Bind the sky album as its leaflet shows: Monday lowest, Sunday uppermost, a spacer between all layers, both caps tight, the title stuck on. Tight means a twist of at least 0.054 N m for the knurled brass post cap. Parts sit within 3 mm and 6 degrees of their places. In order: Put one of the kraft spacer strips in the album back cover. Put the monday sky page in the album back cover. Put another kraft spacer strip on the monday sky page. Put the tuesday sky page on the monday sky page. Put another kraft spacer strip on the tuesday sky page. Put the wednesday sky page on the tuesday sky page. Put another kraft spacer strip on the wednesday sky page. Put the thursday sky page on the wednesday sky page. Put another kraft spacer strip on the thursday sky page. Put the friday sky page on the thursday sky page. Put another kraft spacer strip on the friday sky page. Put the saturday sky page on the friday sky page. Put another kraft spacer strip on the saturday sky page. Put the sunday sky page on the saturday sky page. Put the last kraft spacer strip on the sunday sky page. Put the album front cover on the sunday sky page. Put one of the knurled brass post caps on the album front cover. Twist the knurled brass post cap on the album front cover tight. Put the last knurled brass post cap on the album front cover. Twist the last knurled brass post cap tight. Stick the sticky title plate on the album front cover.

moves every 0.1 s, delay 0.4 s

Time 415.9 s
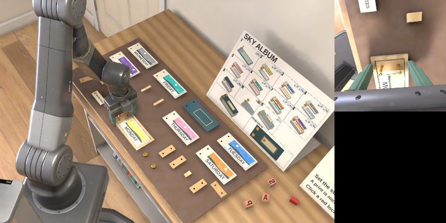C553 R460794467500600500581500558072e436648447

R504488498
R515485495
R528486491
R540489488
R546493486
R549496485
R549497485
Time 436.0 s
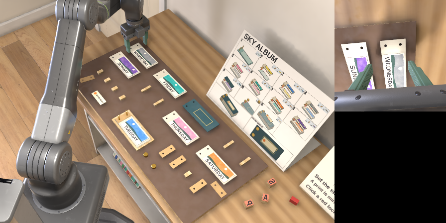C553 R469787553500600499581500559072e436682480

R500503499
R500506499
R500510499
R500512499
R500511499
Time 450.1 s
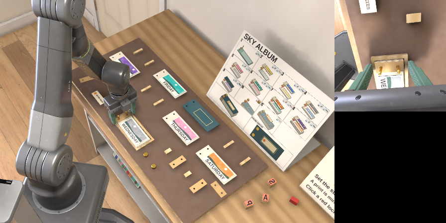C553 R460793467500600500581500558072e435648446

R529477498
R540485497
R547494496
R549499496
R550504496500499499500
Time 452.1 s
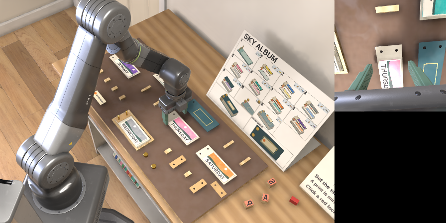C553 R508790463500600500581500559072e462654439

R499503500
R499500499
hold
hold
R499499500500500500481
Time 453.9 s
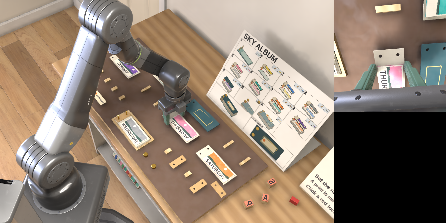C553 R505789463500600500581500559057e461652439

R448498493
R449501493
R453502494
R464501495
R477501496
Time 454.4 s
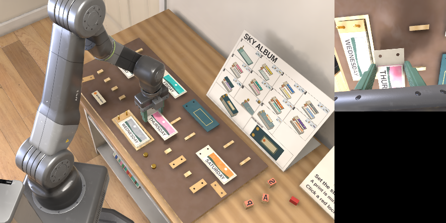C553 R482783460501600500581500559057e445643434

R490501498
R497500499
hold
hold
R496501505
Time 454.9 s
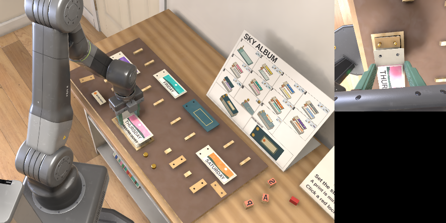C553 R466784458500600500581500559057e436641434

R493503509
R494504508
R496504505
R498504502
R499504500
R500504499
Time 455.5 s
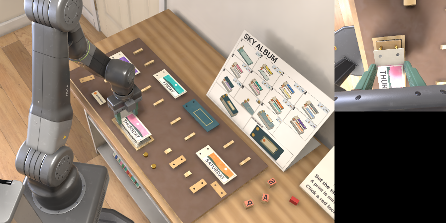C553 R464785460500600500581500559057e436642435

R500505499
R499507499
R499509499
R500510499
R500509499
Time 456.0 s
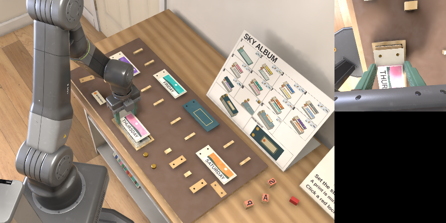C553 R463787462500600500581500559057e436643438

R499506500
R499503500500500500515
hold
R500500499
R500500499
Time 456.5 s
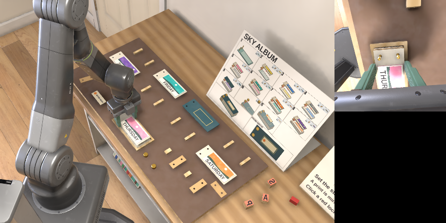C553 R463792462500600500581500559057e438647444

hold
hold
hold
hold
R498493500
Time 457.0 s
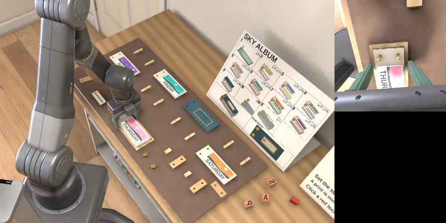C553 R463793462500600500581500559072e438647444

R496487503
R488485513500501500500
R479487525500502500500
R472491535501504500500
R468495539500505500500
R467497541500505500500
R467498542501505500500
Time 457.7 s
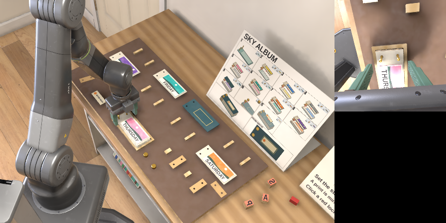C553 R461789464500600500581500559072e435645441

R466499541501505500500
R466500541500505501500
R467501541500506501500
R467502541500506500500
R468502539501505500500
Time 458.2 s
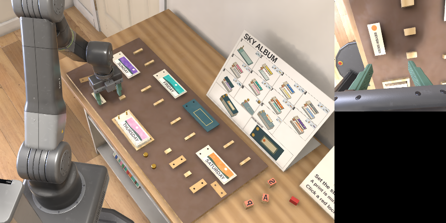C553 R445786486501600500586499551072e423646447

R470503536501504501500
R478503527501503501500
R486502517500502500500
R494500507
R498500501
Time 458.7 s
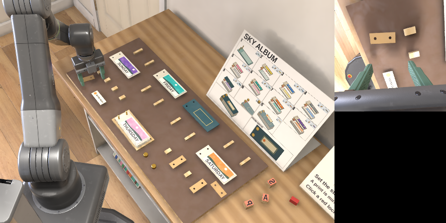C553 R425787510501600500591499542072e411654458

hold
hold
hold
hold
R501499499
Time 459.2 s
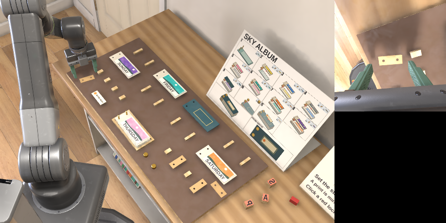C553 R419788517501600500592500539072e408657461

hold
R501499499
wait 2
R500503499
R500507500
R500513500
R500516499
R500513499
R500508499
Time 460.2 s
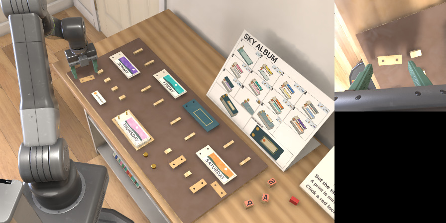C553 R420790517500600500592500539072e408657462

R500505499
R500503499
hold
hold
hold
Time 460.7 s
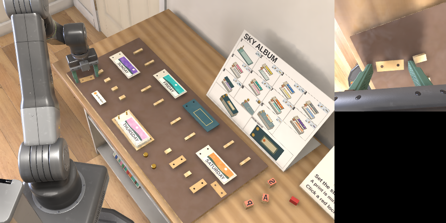C553 R420796517500600500592500539072e408661465

R501499499500500500481
hold
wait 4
R500498499
R500491499501500500494
R501483497
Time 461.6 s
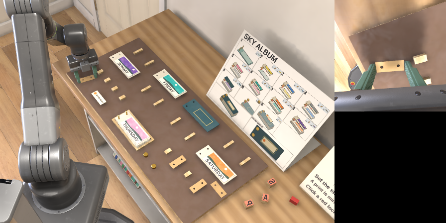C553 R420796517500600499592500539058e408661466

R507475490500499500500
R514472482500497500500
R523476471500496500500
R530484463500495500500
R533491459499495500500
R534495458499495500500
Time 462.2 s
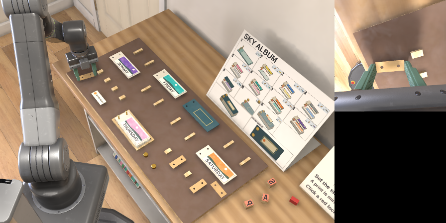C553 R421790515501600500592499540058e409657461

R534498457500495500500
R533500457500495500500
R533501457500495499500
R533501457500495499500
R532502459499495500500
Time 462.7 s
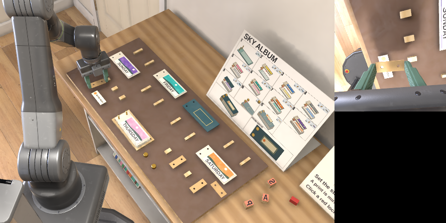C553 R438782494500600500587500549057e420645446

R530502462499495500500
R522502471
R514501481500499499500
R507500491500499499500
hold
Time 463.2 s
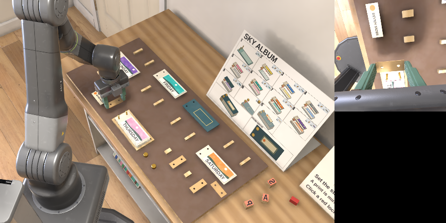C553 R456783471499600500582500557057e431642437

hold
hold
hold
hold
R499500500
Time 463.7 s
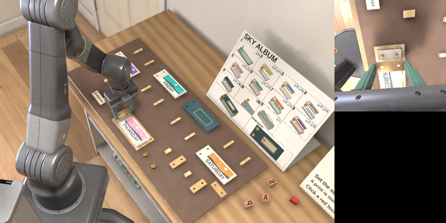C553 R462783464500600500581500559057e433641436

hold
R499500500
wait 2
R497501502
R495503505
R495504505
R497504502
R499504500
R500504499
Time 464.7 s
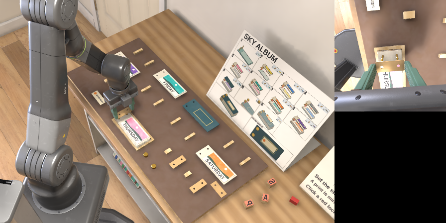C553 R461784465500600500581500559057e433642436

R500504499
R499505499
R499507500
R500508500
R500509499
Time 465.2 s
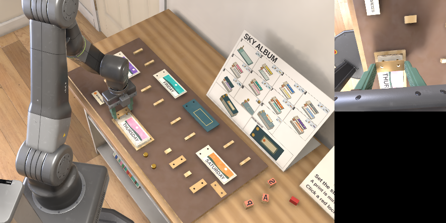C553 R460786467500600500581500559057e433643439

R500508499
R499506499
R499503499500500500515
R500501499
R500500500
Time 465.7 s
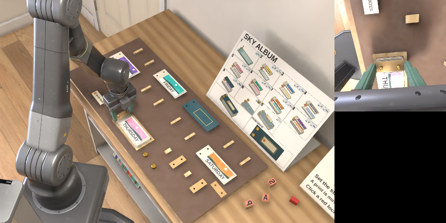C553 R460791467500600500581500559057e435646444

hold
hold
hold
hold
hold
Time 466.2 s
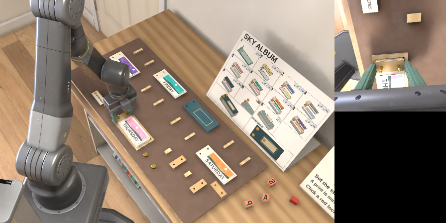C553 R460792467500600500581500559066e435647445

R500492500
R502484502
R508477509
R514475518
R521480528
R527487536
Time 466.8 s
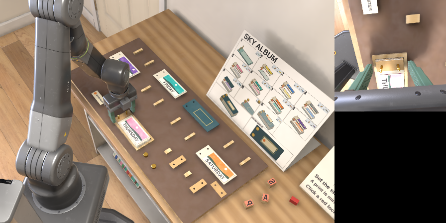C553 R460789467500600500581500559072e434645442

R530493540
R531498540
R531502539
R530504540
R530505540
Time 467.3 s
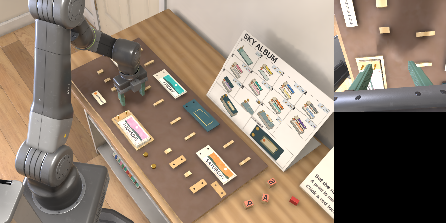C553 R472780483500600500581500559072e438646442

R530507539
R528510536
R525512533
R518512524
R510509514
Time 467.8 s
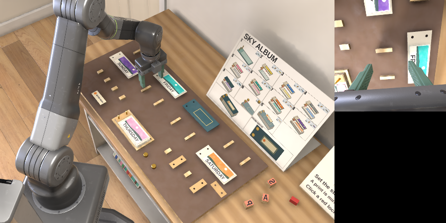C553 R488782503500600499581501559072e445655453

R504504505
hold
R499500499
hold
hold
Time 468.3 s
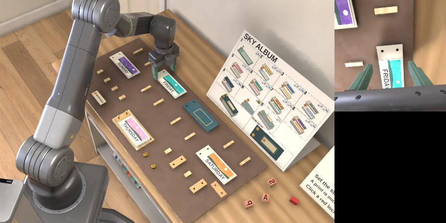C553 R498788517500600499581500559072e453668463

hold
hold
R498498499
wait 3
R500503499
R500506499
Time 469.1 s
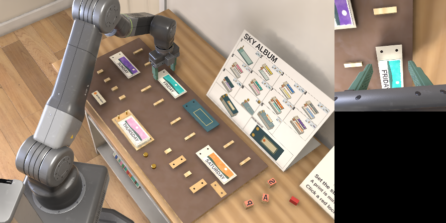C553 R498788517500600500581500559072e453668463

R499510499
R499512500
R499511500
R499507499
R499503499
hold
